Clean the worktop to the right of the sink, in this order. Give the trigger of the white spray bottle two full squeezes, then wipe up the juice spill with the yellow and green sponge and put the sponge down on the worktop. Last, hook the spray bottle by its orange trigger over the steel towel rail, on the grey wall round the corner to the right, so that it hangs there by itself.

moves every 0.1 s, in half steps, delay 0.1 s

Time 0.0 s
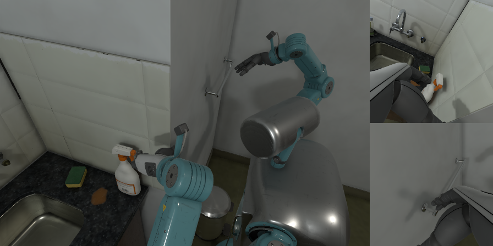C539 R562602458422562489508527596096t515488623i521606624m504606625e649614454 L488612350517547587594467500096t515512623i521394624m504394625e493632257

hold
R500496500 L500496500
R503488500e506488495 L503488500e499492504
R504478498e511474491 L504476498e501482506
R504466498e514460491 L504466498e505472504
R503458500e513452489 L503458500e506464505
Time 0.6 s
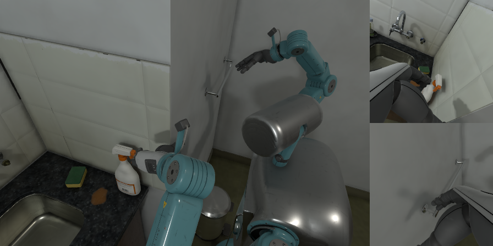C539 R563598458422562489508527596096t515488623i521606624m504606625e650611453 L488609350517547587594467500096t515512623i521394624m504394625e493630258

R500450500500500500500e511446488 L500448500e506460509
R500450500e510446490 L500450500e506460509
R500456500e510450493 L500456500e508462503
R500460500e509454494 L500460500e509464501
R500462500e508456496 L499462502e506466502
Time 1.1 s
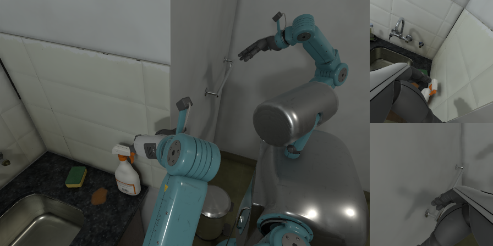C539 R563586458422562489508527596096t515488623i521606624m504606625e653597450 L489596350517547587594467500096t515512623i521394624m504394625e494620260

R500464500e510456497 L499464502e507466500
R500460500e510454497 L500460500500500503500e508464499
R500456500e508450496 L501456498e507462500
R500454500e506450495 L500456500500500500500e508460503
R499460502e508454496 L499460502e506462502
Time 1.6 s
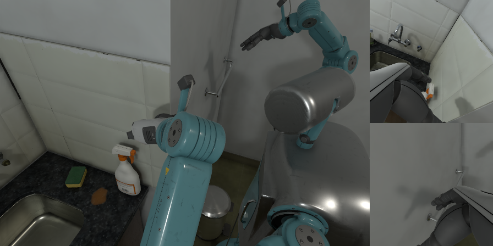C539 R563575458422562489508527596096t515488623i521606624m504606625e655585449 L489585350516547587595468499096t515512623i521394624m504394625e496610260

R499462502e507456497 L499464502e506464502
R500462500e507454498 L500460500e506464502
R498458499e507452498 L500458500e506462502
R498456499e505450496 L500456500e506460502
R497458500e505452496 L497460500e506462502
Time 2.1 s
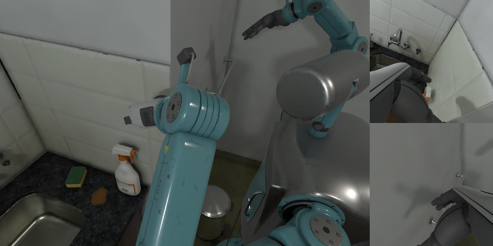C539 R563564458422562489508527596096t515488623i521606624m504606625e656572448 L488574350517547587595467500096t515512623i521394624m504394625e498600261

R499460502e505454496 L497460500e505462504
R499460502e504454498 L497460500e505462504
R500458500e504454498 L500458500e504462505
R498460499e504454498 L500462500e502464504
R497468500e504458501 L500470500e503470502
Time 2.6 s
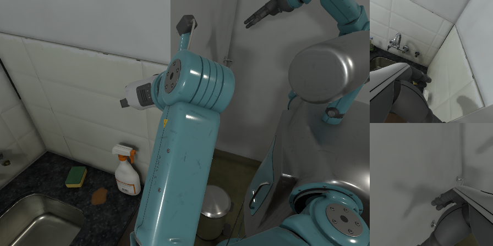C539 R563553458422562489508527596096t515488623i521606624m504606625e657559447 L488563350517547587595467500096t515512623i521394624m504394625e499590262

R499480502e506468502 L497480500e503478500
R499490502 L497490500e500490503
hold
hold
L500498500
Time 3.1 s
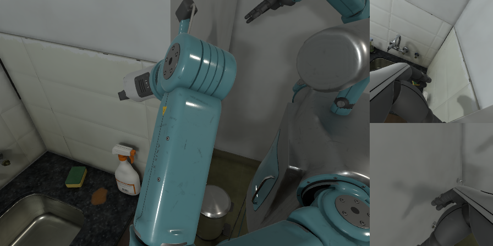C539 R562549458422562489508527596096t515488623i521606624m504606625e658553447 L488560350517547587595467500096t515512623i521394624m504394625e499586262

hold
hold
R491526499492490494500 L492522501502498501500t500497501i500503501m500504500
R481556499484478488500 L482546504503498502500t500491501i500509501m500509500
R471586496477464484500 L471572509505498506500t500488501i500511501m500512500
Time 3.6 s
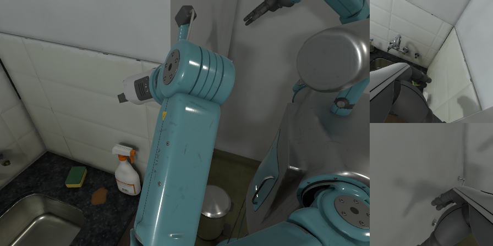C539 R561553457425563483504530595096t515488623i521606624m504606625e658553448 L487563350516547587595468500096t515510624i521396625m504396625e500587261

R464608491470456480500 L466588510507498507500t500494500i500505500m500505500
R460622483466450483500 L463598510509498509500t500496500i500504500m500505500
R460626473463448486500 L461602509510498510500t500497500i500502500m500502500
R461628459463446490500e467572542 L461604509509498511500t500491501i500506501m500504500
R464628451465448494500e482546521 L461602509507498510500t500499500i500499500m500501500
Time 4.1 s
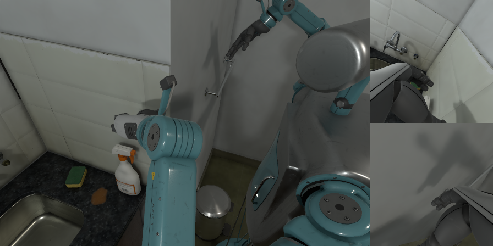C539 R552582451451560437472558577096t515488623i521606624m504606625e648573467 L477587353511541591597475500077t515499624i521407626m504406625e505604253

R468626445468454499500 L461602509509498509500i500500499m500501500
R469626440473460503500 L460604511509496509500i500499499
R470626439478466506500 L460604511509496509500
R473624436480470510500 L462604512509496509500e528552498
R475622432486474512500 L461604509507496510500
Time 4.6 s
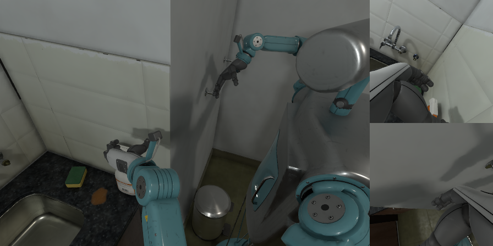C539 R544615435481539410446572543096t515488623i521606624m504606625e642582472 L467614356506535594599483500076t515498624i521408625m504408625e513620248

R477622429489480515500 L461604509509498511500
R479620428494484518500 L460604511510498510500
R480618426496488522500 L460604511509496509500
R481618424498490526500 L462604512509496509500
R482618423499494529500 L462602512507496510500
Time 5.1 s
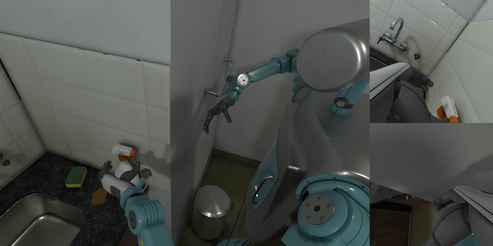C539 R538646415491530405428565527096t515488623i521606624m504606625e629596478 L456642359501527596600492501076t515499624i521408625m504408625e519635252

R485616422498498533500 L464600516507496510500
R488612422497500535500 L468594521507498507500
R492598433496502532500 L480568530505498504500
R494584444496502529500e455566477 L492540539503498502500
R495580449497502528500e438550480 L498528543
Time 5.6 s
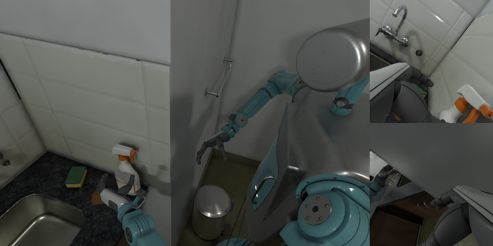C539 R534674395485524404412542524096t515488623i521606624m504606625e617621474 L449664366498521598600499502076t515499624i521408625m504408625e522645265

R487590443495498534500e423566464 L499522542
R479606430494494542500 L499518539
R468602425493486544500 L501510526
R455588430493482537500
R452566448496484526500 L500500500
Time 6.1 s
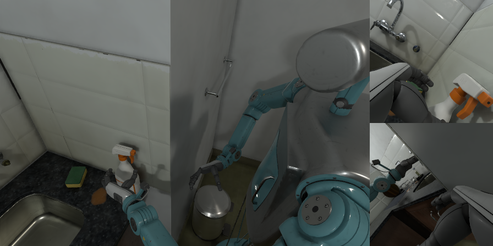C539 R528698378486513402402510515096t515488623i521606624m504606625e596640462 L449669375497521598600499503076t515499624i521408625m504408625e522650275

R460544463498488516500
R479524482501494506500
R492510494
hold
R499500502500500500500
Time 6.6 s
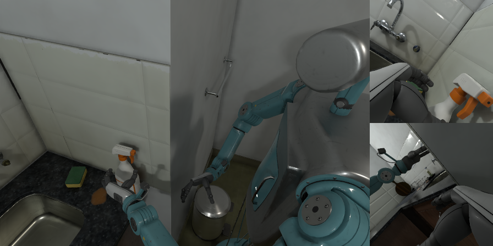C539 R522706371493510401400500507096t515488623i521606624m504606625e582649447 L449669375497521598600499503076t515499624i521408625m504408625e522650275

hold
hold
L491500519500500503500t500495500i500506500m500505500
L483504537t500490500m500510500
L486508549t500495500i500506500m500505500
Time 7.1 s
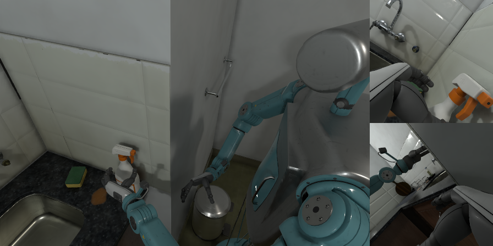C539 R522706371493510401400500507096t515488623i521606624m504606625e582649447 L448668377497521598600500503070t515496625i521411625m504410625e522650277

L492510549t500496500i500505500m500505500
L497508545i500502500m500501500
L497506538t500491499i500506500m500504499
L499506522t499500500i500501500m500501500
Lt500494500i500506500m500503500
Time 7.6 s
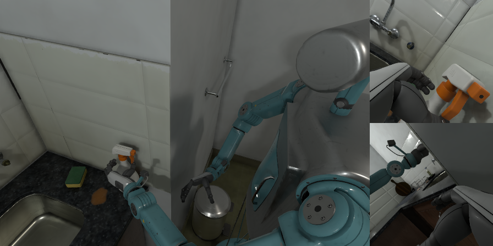C539 R522706372493510401400500507096t515488623i521606624m504606625e582649447 L446671388497521598600500503054t515487624i521418625m504418625e520651289

L500500500t500502500i500499500m500500501
hold
Lm500499500
Lt500495500i500505500m500506499
Lt500495500i500505500
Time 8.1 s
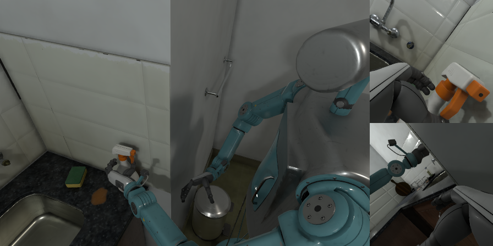C539 R522706372493510401400500507096t515488623i521606624m504606625e582649447 L446671389497521598600500503055t515488624i521418625m504418626e520651290

Lt500495500i500505500m500505500
Lt500496500i500505500m500504500
Lt500496500i500505500m500504500
Lt500496500i500505500m500505500
Lt500496500i500504500m500504500
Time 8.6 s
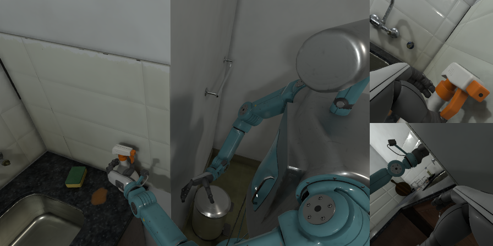C539 R522706372493510401400500507096t515488623i521606624m504606625e582649447 L446671389497521598600500503039t515481624i521427625m504427625e520651290

Lt500496500i500504500m500504500
Lt500496500i500504500m500504500
Lt500496500i500504500m500504500
Lt500496500i500504500m500499500
Lt500501500i500504500
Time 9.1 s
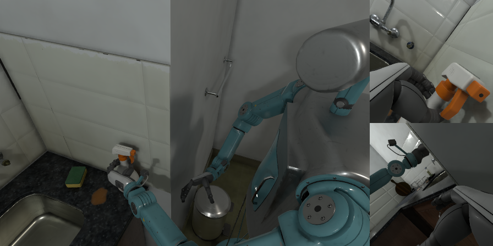C539 R522706372493510401400500507096t515488623i521606624m504606625e582649447 L446671389497521598600500503029t516476624i521433625m504431625e520651290

Lt500499500i500501500m500501500
Lt500489497i500506498m500505499
Lt502478494i499513496m500509498
Lt502471490i499518493m500510496
Lt502473491i499517494
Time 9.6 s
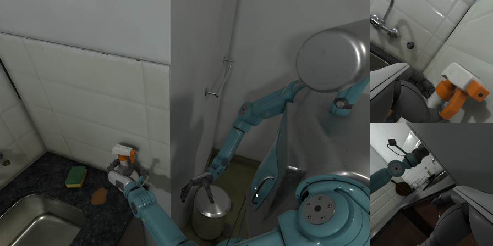C539 R522706372493510401400500507096t515488623i521606624m504606625e582649447 L446671389497521598600500503025t515474624i521435625m504432625e520651290

Lt503473491i500518494m500510497
hold
hold
L501492491
L507476480
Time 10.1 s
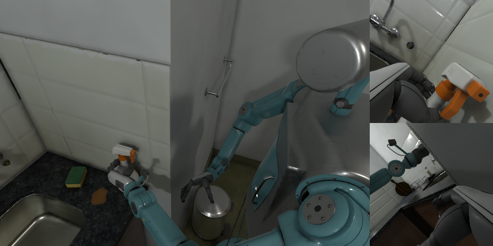C539 R522706372493510401400500507096t515488623i521606624m504606625e582649447 L446671389497521598600500503024t516474624i522436625m504433625e520651290

L520466465502508501500
L544466450503520502500
L562476439502530501500
L573486434500536500500
L574492435500538500500
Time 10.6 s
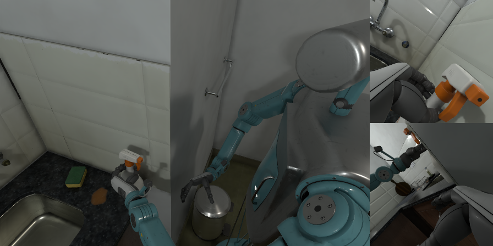C539 R522706372493510401400500507096t515488623i521606624m504606625e582649447 L457666377512521597599501488024t514474624i522436625m504433625e518645273

L574498435500538500500t505472490i499516494m500510496e474418427
L573500437501538498500
L573500444501540498500
L569500453500540500500
L564504460500540500500
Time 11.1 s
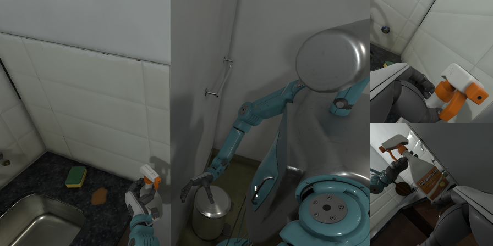C539 R522706371493510401400500507096t515488623i521606624m504606625e582649447 L477667360543521588590500456024t514474624i521436625m504433625e512626255

L559508466500540500500
L554510473500540500500
L552512483502540501500t506472490
L549514491502538501500
L547518497500538500500
